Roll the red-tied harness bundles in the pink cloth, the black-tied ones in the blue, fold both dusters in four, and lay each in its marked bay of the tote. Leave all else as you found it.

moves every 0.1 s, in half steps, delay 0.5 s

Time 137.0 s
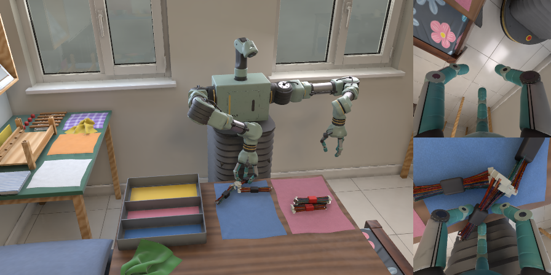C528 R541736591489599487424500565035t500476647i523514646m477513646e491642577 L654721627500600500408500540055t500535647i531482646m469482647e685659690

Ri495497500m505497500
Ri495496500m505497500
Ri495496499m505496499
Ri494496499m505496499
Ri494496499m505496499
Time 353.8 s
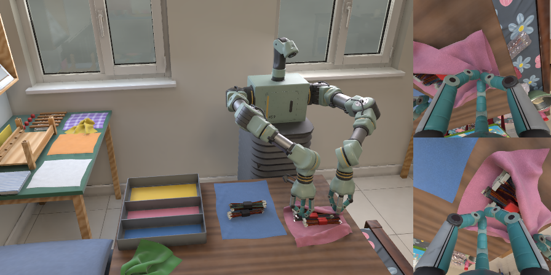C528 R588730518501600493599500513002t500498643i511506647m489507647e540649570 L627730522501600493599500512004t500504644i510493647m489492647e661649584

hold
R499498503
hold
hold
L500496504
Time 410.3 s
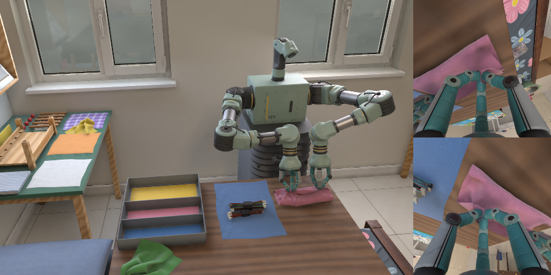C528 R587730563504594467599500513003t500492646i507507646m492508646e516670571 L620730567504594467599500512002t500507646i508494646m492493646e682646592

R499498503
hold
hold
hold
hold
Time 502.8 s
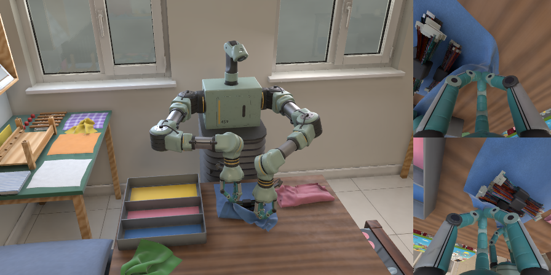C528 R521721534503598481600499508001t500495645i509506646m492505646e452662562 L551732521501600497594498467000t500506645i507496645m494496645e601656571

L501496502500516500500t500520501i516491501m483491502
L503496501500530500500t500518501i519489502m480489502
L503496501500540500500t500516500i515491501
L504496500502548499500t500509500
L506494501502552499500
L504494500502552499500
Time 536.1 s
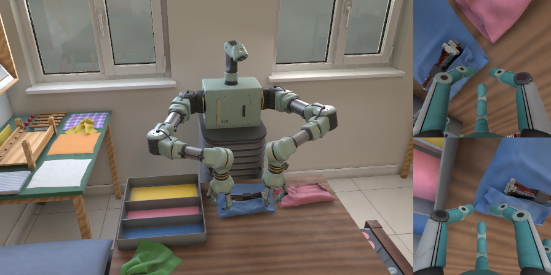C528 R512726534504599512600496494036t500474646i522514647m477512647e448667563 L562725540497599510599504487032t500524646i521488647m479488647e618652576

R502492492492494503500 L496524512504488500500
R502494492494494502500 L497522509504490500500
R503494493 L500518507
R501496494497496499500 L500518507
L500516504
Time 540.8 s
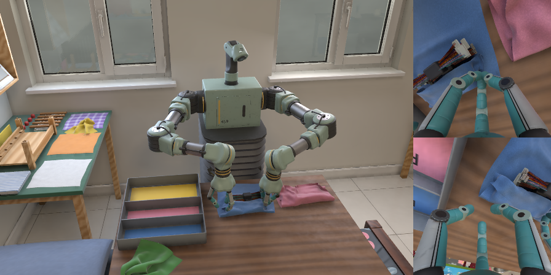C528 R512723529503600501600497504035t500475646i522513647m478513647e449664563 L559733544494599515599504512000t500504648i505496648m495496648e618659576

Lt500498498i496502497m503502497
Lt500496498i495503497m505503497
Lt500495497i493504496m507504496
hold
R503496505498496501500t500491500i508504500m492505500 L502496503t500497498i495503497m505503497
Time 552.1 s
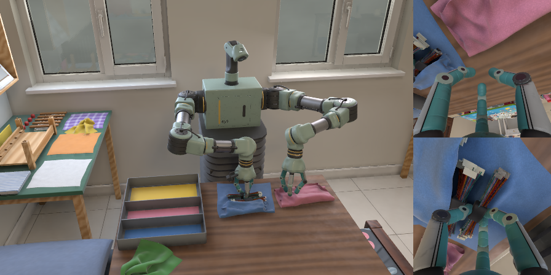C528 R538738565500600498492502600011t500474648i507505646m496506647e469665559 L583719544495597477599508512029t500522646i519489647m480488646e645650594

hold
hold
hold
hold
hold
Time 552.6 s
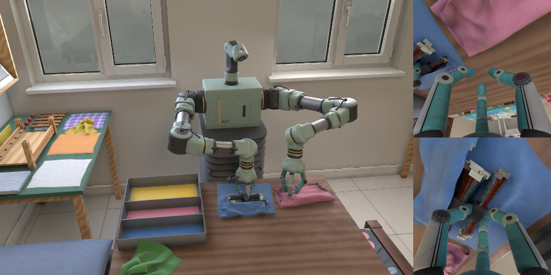C528 R538738562500600498492502600011t500474648i507505646m496506647e469665559 L583719544495597477599508512029t500522646i519489647m480488646e645650594

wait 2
Rt500501500i500499499m502498498
Rt500501500i504501500m497502500
Rt500501500m497502500
Rt500501499i504501500m496501500
Ri504501500m496500500
Ri504500500m495499500
Rt500501500i504500500m495499500
hold
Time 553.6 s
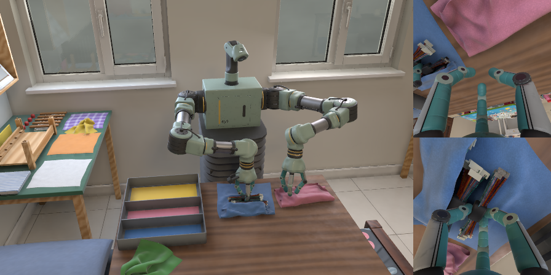C528 R538738562500600498492502600016t500473648i510506646m494508647e469665559 L583719544495597477599508512029t500522646i519489647m480488646e645650594

hold
hold
hold
R498494501
R498490504
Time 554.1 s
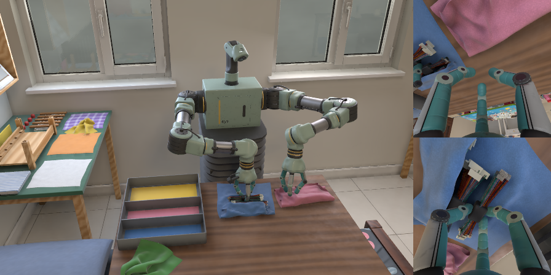C528 R538738562500600498492502600022t500473648i514508646m489508647e469665559 L583719544495597477599508512029t500522646i519489647m480488646e645650594

R498482504497500499500
R499476506
R499468506493500500500
R499462506492498498500
R499462506490498499500
R498466504
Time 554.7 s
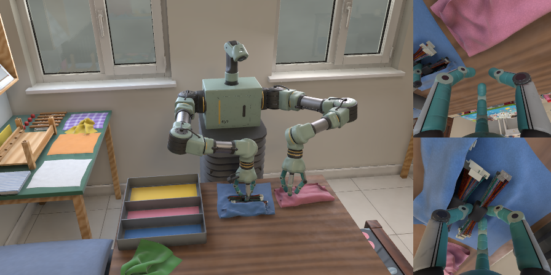C528 R538737562500600498492502600023t500473648i515508646m488508647e469664559 L583719544495597477599508512029t500522646i519489647m480488646e645650594

R498476504
R498486504497500499500
hold
hold
hold
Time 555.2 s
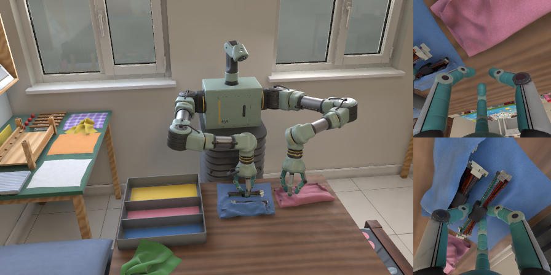C528 R538731563501600493491507599023t500473648i515508646m488508647e469660559 L583719544495597477599508512029t500522646i519489647m480488646e645650594

R497494495497500499500i502502500m498503500
R495492489t500501500i501501500m499501500
R494486480493498500500t500499500
R493482474490498499500t500496500i505502500m494502500
R492480469487498499500t500489499i512507500m485507499
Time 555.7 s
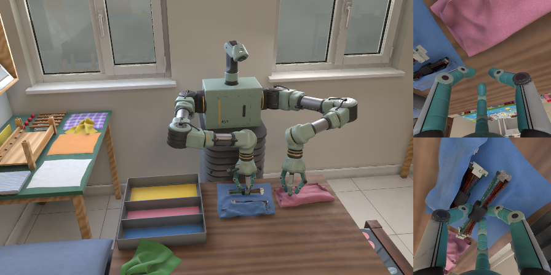C528 R538729563501600492491508599023t500473648i515508646m488508647e469659559 L583719544495597477599508512029t500522646i519489647m480488646e645650594

R491480468487498499500t500482498i519511500m479511499
R491482468487498499500t500477499i523514501m475513500
R493482467486498500500t500482499i520512500m480511500
R493484467485498498500t500492500m487507500
R496486467485498498500t500499500
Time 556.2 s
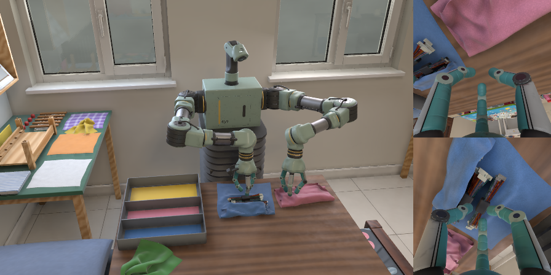C528 R537727559501599488490512599034t500469648i520511646m482511647e468656559 L583719544495597477599508512029t500522646i519489647m480488646e645650594

R497490469486498497500
R499492469487498499500
R501494468
R501496468
R501496468497500499500
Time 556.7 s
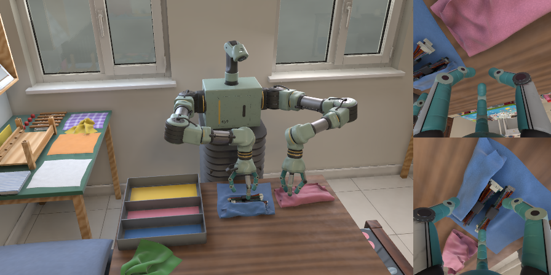C528 R536724551503597478489523597087t500447647i545526647m456525647e466653560 L583719544495597477599508512029t500522646i519489647m480488646e645650594

R501498468
R501498468
R502498470
R502498470
R502498470
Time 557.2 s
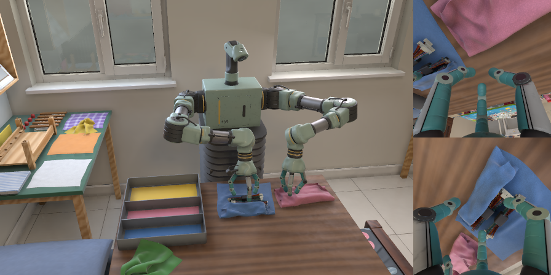C528 R537724544503596473488527596088t500448647i545526646m455526647e466653560 L583719544495597477599508512029t500522646i519489647m480488646e645650594

R502500470
R502500470
R503502472
R502502473
R501502476
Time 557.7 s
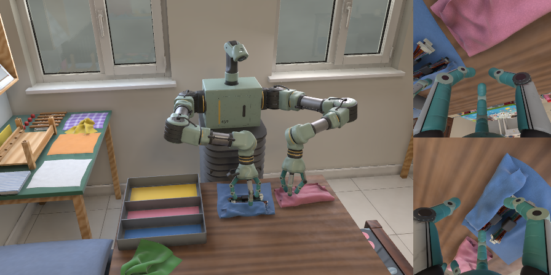C528 R537724539503596473488527596088t500448647i545526646m455526647e467653560 L583719544495597477599508512029t500522646i519489647m480488646e645650594

R500502481
hold
hold
hold
hold
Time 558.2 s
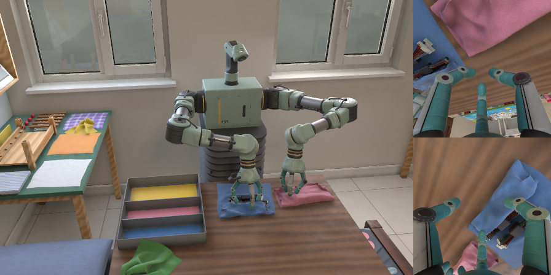C528 R538725533503596473488527595088t500448647i545526646m455526647e468654560 L583719544495597477599508512029t500522646i519489647m480488646e645650594

R499504503
R501512502
R502520503
R502526503
R502526506
R500524504
R499518506
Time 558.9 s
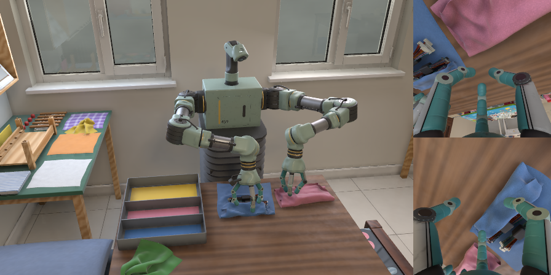C528 R539725531503596473488527595088t500448647i545526646m455526647e469655559 L583719544495597477599508512029t500522646i519489647m480488646e645650594

R499510506
R498504508
R498500511
R497500514
R495498515
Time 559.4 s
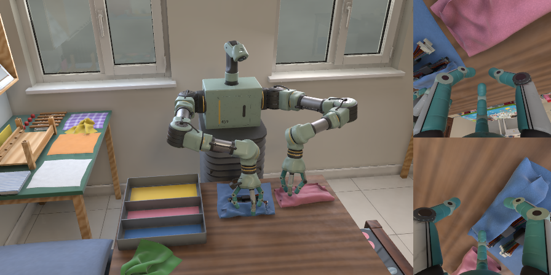C528 R539731532503596473488527595088t500448647i545526646m455526647e469658559 L583719544495597477599508512029t500522646i519489647m480488646e645650594

R495498518
R494498520
R495498525
R496498527
R495498529
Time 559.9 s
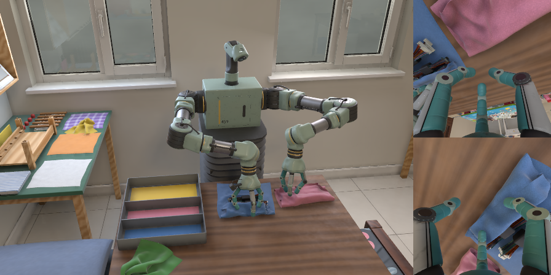C528 R539732533503596473488527595088t500448647i545526646m455526647e469659559 L583719544495597477599508512029t500522646i519489647m480488646e645650594

R496498531
R495498529
R495498525
Ri500501501
Ri500502501
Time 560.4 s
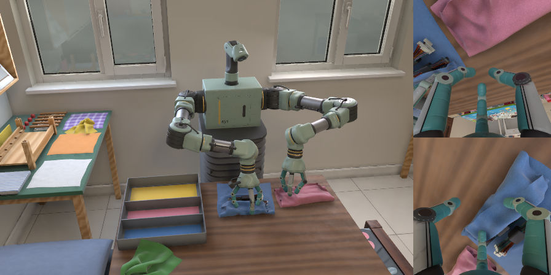C528 R538732537503596473488527595088t500448647i545525646m455526647e468659559 L583719544495597477599508512029t500522646i519489647m480488646e645650594

hold
Ri500502500
hold
hold
hold
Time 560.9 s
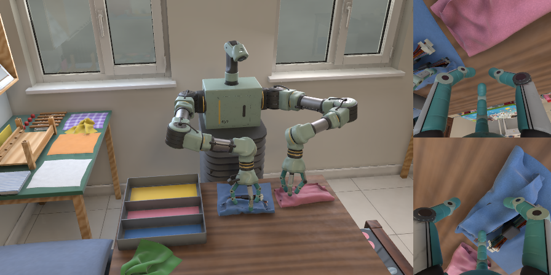C528 R538732542503596473488527595087t500448647i545525647m455526647e468658559 L583719544495597477599508512029t500522646i519489647m480488646e645650594

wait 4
Ri500502499
hold
Ri500501499
hold
hold
hold
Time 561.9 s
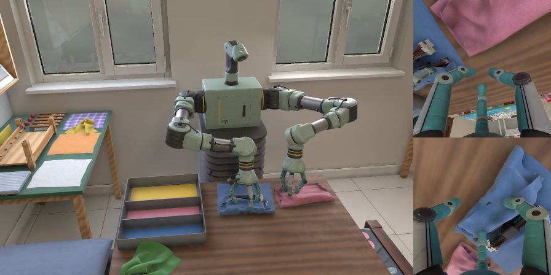C528 R538732542503596473488527595088t500448647i545526647m455526647e468658559 L583719544495597477599508512029t500522646i519489647m480488646e645650594

Ri501500501
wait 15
Ri500500499
hold
hold
Ri500500501
Ri500500501
hold
hold
hold
hold
hold
hold
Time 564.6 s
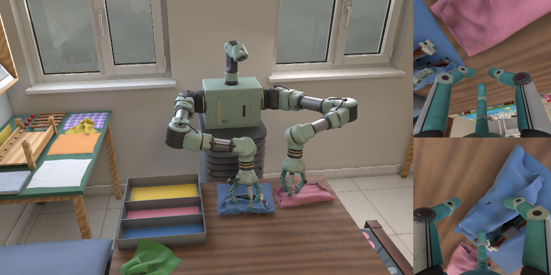C528 R538732542503596473488527595088t500448647i545526647m455526647e468659559 L583719544495597477599508512029t500522646i519489647m480488646e645650594

hold
hold
hold
hold
hold
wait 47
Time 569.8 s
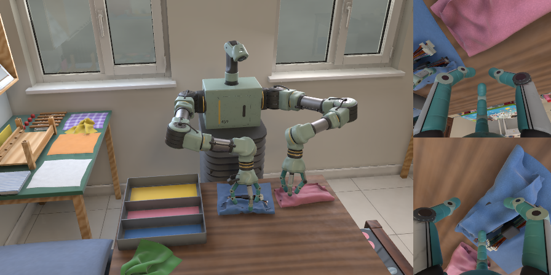C528 R538732542503596473488527595088t500448647i545526647m455526647e468659559 L583719544495597477599508512029t500522646i519489647m480488646e645650594

hold
hold
hold
hold
hold
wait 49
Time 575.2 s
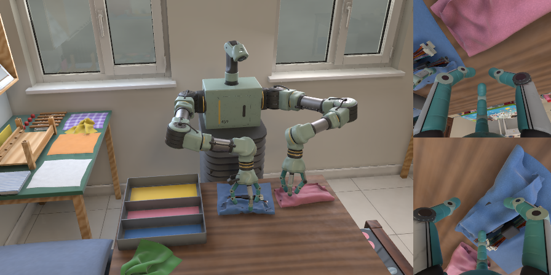C528 R538732542503596473488527595088t500448647i545526647m455526647e468659559 L583719544495597477599508512029t500522646i519489647m480488646e645650594

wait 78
R499496506
R498496508
R498496515
R496496519
R495498522
R495498525
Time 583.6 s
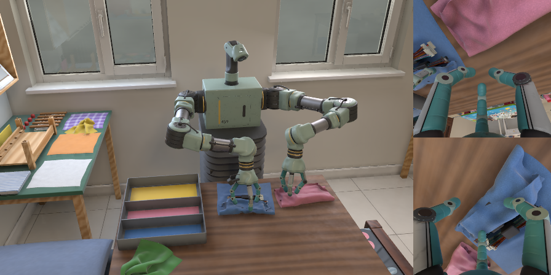C528 R538732542503596473488527595088t500448647i545526647m455526647e468659559 L583719544495597477599508512029t500522646i519489647m480488646e645650594

R495498525
R495498525
R496498524
R496498524
R496498524i500502499
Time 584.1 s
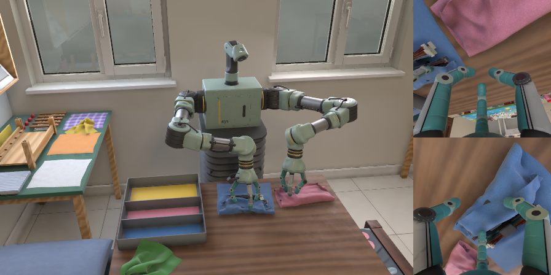C528 R538732545503596473488527595087t500448647i545525647m455526647e467658559 L583719544495597477599508512029t500522646i519489647m480488646e645650594

R496498524
R496498524
R495498525
R495498525i501501500
R495498525
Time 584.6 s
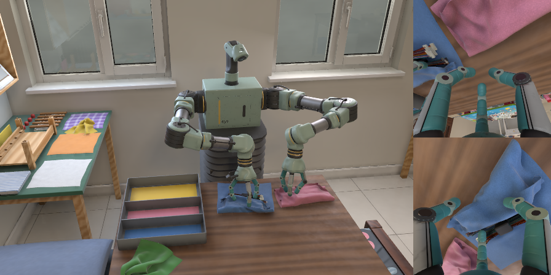C528 R537732549503596473488527595087t500448647i545525647m455526647e467658559 L583719544495597477599508512029t500522646i519489647m480488646e645650594

R496498524
R496498524i501501501
R497498525
R496500524
R497500521
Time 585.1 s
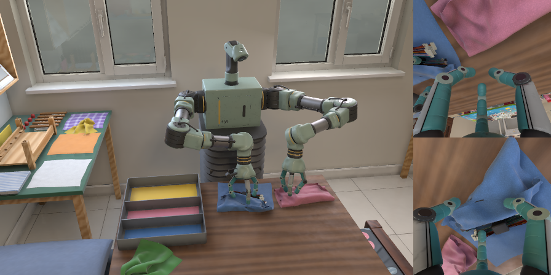C528 R536732553503596473488527595087t500448647i545526646m455525647e467658559 L583719544495597477599508512029t500522646i519489647m480488646e645650594

R496502517
R496500512i500502500
Ri500503500
hold
hold
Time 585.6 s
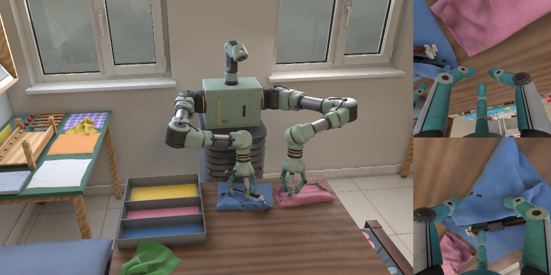C528 R536732557503596473488527595088t500448647i545525647m455526647e468658559 L583719544495597477599508512029t500522646i519489647m480488646e645650594

R498500501i501503500
Ri501503500m500501500
hold
hold
hold
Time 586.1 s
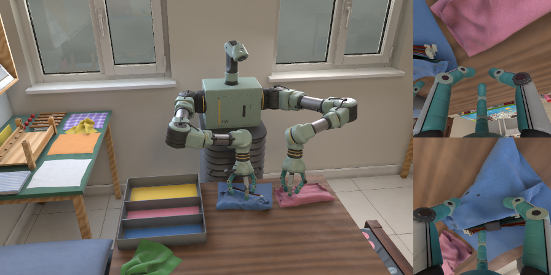C528 R536732559503596473488527595087t500448647i545526647m455526647e468658559 L583719544495597477599508512029t500522646i519489647m480488646e645650594

hold
Ri500501500
hold
hold
Ri500501500
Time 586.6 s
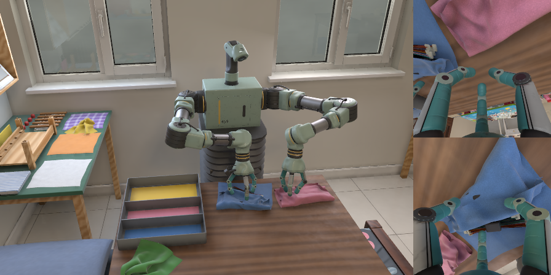C528 R536732559504596473488527596089t500448647i545527647m455526647e467658559 L583719544495597477599508512029t500522646i519489647m480488646e645650594

Rt500501500i500499500m501499500
R498496501t500509500i493495500m508495500
R498490501t500512500i490493500m510494500
R498480501500502500500t500512500i490494500m510494500
R498470501502506499500t500512500i490494500m510494500
R494464502503518498500t500503499i496498499m504498499
R487464501508530495500t500512497i485492496m515491496
R477464498510540494500t500501500i498499500m502499500
R467464497513546491500t500510498i489493497m511494497
R455466496513548491500t500498502i502501502m498501502
R445466495513548491500t500506499i492495498m508495498
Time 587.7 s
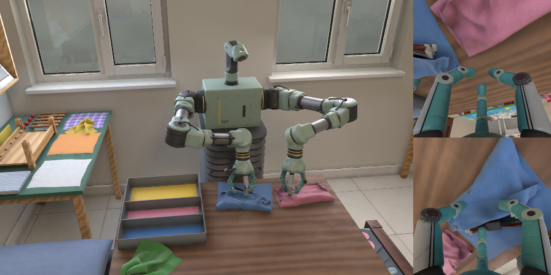C528 R536729559503596474491526596058t500464647i533519647m468519647e467657559 L583719544495597477599508512029t500522646i519489647m480488646e645650594

R443470496512542492500t500496501i504502502m495502502
R448476497510536494500m496502501
R462484500507524496500i505503502
R478490500
R491494501502506499500
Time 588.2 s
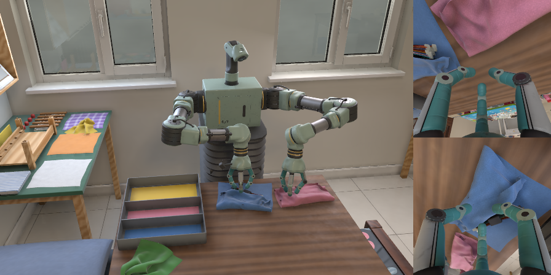C528 R531723558501598480517519597042t500470646i525514645m475514645e460656560 L583719544495597477599508512029t500522646i519489647m480488646e645650594

hold
R498498501
hold
R495500503500498500500t500504501i496498500m504498501
R490504511501492502500
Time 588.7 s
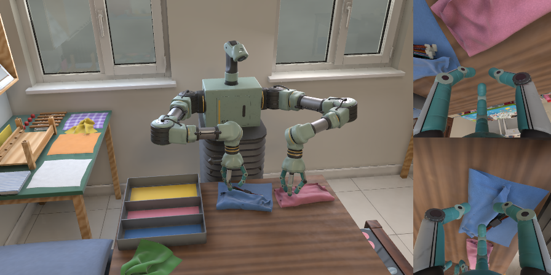C528 R523720558502599485536513592049t500467646i528516647m472516646e452656562 L583719544495597477599508512029t500522646i519489647m480488646e645650594

R481508522504484502500t500504500m504498500
R469516534507474503500t500506498i491495497m508496497
R462522541509466503500t500501500i499500500m501500500
R459528543512460504500
R462532541512456504500
R469534534513456506500
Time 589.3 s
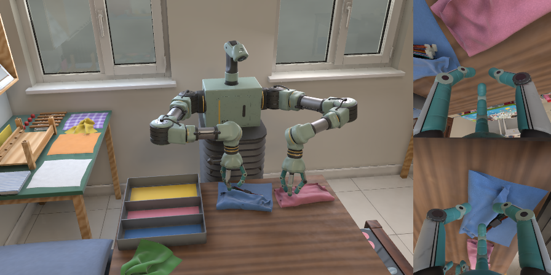C528 R522720558501599486535513593043t500470647i525515647m474515647e451656562 L583719544495597477599508512029t500522646i519489647m480488646e645650594

R477534527512460504500i501500500
R486536519509466503500
R490538514508474502500
R495538510506480501500
R495536508506484501500
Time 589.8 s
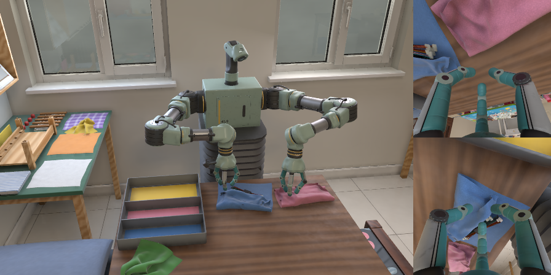C528 R515725566501600493512507599039t500472647i523514647m476514647e445659564 L583719544495597477599508512029t500522646i519489647m480488646e645650594

R498530504
R499524503
R498520501
R498516501
hold
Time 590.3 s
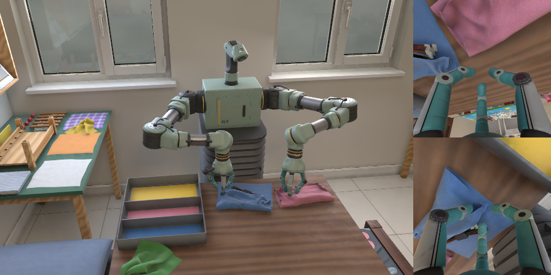C528 R513733569500600499490501600039t500472647i524514647m476514647e444662564 L583719544495597477599508512029t500522646i519489647m480488646e645650594

R499506503
hold
hold
hold
hold
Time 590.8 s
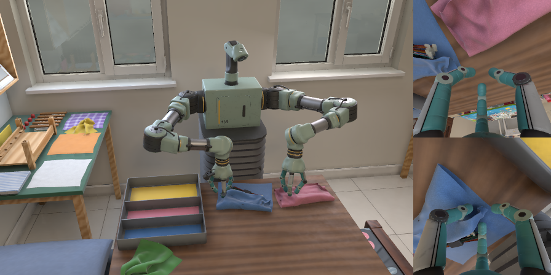C528 R512738569500600500488500599039t500472647i524514647m476514647e444665564 L583719544495597477599508512029t500522646i519489647m480488646e645650594

hold
hold
R501498502
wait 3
Rt500502500i499500500m501499500
Rt500506500i496497500m505497500
R501498502
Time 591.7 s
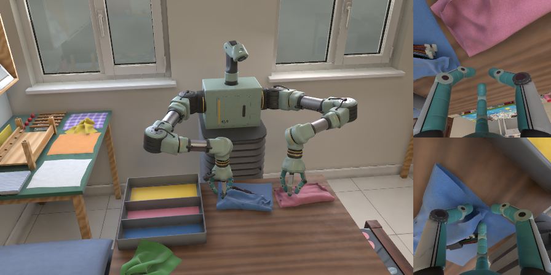C528 R513738569500600500488500599039t500472647i524514647m476514647e444666564 L583719544495597477599508512029t500522646i519489647m480488646e645650594

R503498501t500506500i496497500m505497500
R506498501t500506500i495498500m505497500
R506496501t500506500i495498500m505497500
R506496501t500506500i495498500m505497500
R506496501t500506500i495497500m505497500
R506498501t500506500i495497500m505497500
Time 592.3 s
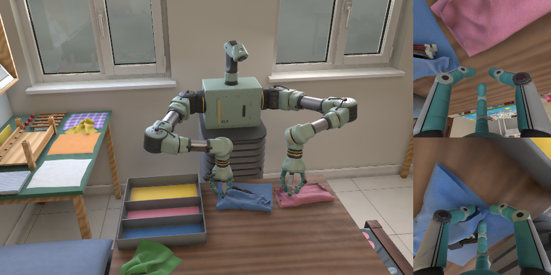C528 R513738569500600500488500599029t500478647i520511647m480511647e444666564 L583719544495597477599508512029t500522646i519489647m480488646e645650594

R504498502t500506500i495497500m505497500
Rt500506500i495497500m506497500
R501498502t500506499i495497499m506497499
Rt500506499i495497499m506496499
Rt500507499i495497499m507495498
